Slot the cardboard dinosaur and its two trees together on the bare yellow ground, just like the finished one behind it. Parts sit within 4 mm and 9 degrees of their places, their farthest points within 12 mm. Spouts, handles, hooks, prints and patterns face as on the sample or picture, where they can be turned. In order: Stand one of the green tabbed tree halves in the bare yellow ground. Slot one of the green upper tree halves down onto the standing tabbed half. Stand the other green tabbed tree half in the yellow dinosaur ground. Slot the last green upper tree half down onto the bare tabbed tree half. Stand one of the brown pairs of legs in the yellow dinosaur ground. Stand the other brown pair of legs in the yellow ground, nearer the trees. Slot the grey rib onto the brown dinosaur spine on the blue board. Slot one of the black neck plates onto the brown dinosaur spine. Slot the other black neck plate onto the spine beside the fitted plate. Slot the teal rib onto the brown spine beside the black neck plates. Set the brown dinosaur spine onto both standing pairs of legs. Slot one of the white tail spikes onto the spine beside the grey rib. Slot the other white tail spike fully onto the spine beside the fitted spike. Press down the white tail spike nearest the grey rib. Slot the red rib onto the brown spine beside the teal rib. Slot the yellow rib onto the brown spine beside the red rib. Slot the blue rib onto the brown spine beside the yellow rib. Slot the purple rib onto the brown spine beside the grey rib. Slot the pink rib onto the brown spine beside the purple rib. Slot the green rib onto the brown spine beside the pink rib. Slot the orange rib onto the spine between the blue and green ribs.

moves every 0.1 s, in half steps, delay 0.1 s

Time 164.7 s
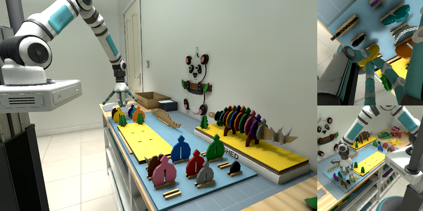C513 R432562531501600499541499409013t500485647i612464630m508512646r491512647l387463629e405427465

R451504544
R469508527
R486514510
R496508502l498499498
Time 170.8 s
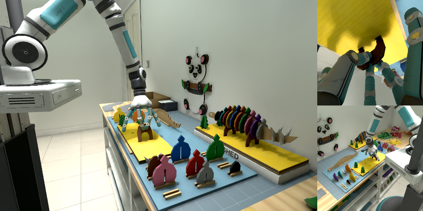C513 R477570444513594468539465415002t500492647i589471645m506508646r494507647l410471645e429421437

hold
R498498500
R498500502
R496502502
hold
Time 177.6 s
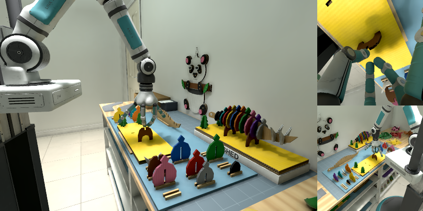C513 R480562436497600499544500410014t500485647i612464630m509512647r491512647l389464631e429415421

R519488409
R521496403502502500500
R521500401502502498500
R521500401
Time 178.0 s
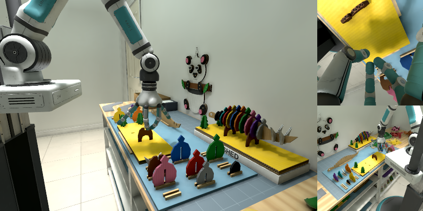C513 R485560417497600501542502409014t500485647i612464630m509512647r491512647l387463629e429414411

R521500401500502498500i501500499
R523500401502502498500
R521502401
R521504405500502498500
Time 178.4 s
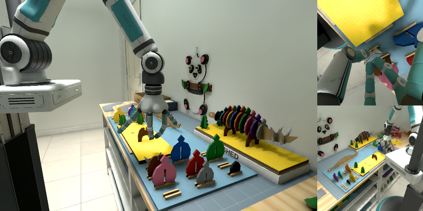C513 R490560395498600503541503409014t500485647i613464629m509512647r491512647l387463629e431415401

R519508411500502498500
R514518430
R508526452
R505526476
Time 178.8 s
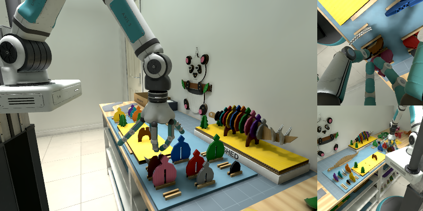C513 R494564378498600503540504409014t500485647i613464629m509512647r491512647l387463629e435419392

R500520494
R498510500
hold
hold
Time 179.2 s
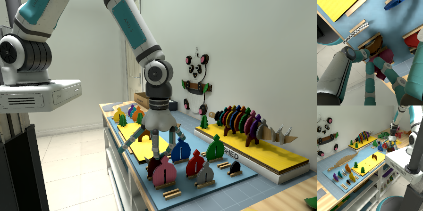C513 R494567376499600503540503409014t500485647i613464629m509512647r491512647l387463629e438422390

hold
hold
hold
R498498502
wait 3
R496504502498500498500
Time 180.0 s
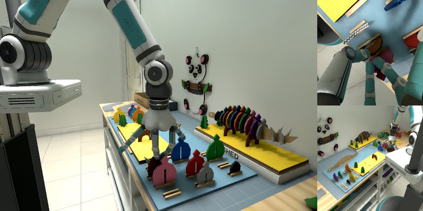C513 R494567376499600503540503409014t500485647i613464629m509512647r491512647l387463629e438422390

R496510504
R496514504498500498500
R496518500
R496518500498500500500
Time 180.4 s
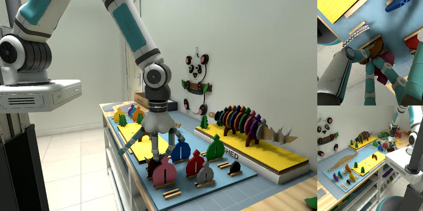C513 R494570377500600501540501409014t500485647i613464629m509512647r491512647l387463629e439422390

R498514500t500503500m499498500r501499500
R500510500t500506500m497496500r503496500
R498506498m497495500
Rt500506500m497495500r503495500
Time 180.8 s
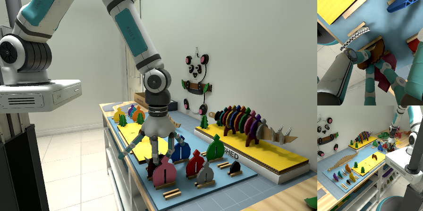C513 R494573377500600500540501409008t500489647i613464629m507510647r492511647l387463629e441425390

Rt500501499m499499499r504495499
Rt500509494i498500502m494493495r505493495l501501501
Rt500518487i495501504m490487489r510488489l504502504
Rt500525482i494502505m486482485r513484485l507502506
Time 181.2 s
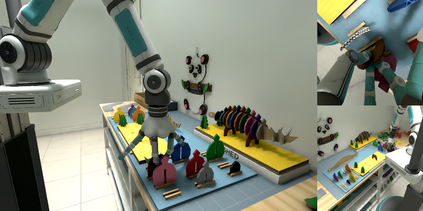C513 R494573377500600500540501409004t500491647i612464629m507508647r494508647l388464630e441425390

Rt500523484i494502505m487483486
R500496500i494502505m488483486l506502505
R500488500i494502505l506502505
R498476500i494502504l506502505
